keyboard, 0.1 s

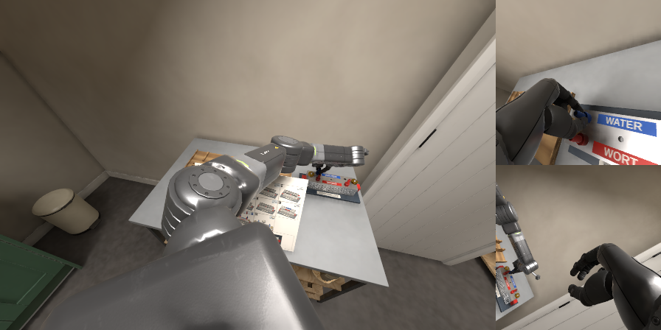R 459 119 79, 14 74 65, -40 -56 72, 14, tips 15 32 124, 24 61 126, 6 62 125, -10 40 66, -21 39 60. L 353 599 570, -4 100 4, 39 6 -92, 0, tips 17 -37 124, 16 -58 125, 6 -45 63, -10 -43 56, -22 -42 51. Base. Head 67 44. Camera 701, 0 70 71, 100 1 0

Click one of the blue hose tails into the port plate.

L> f3
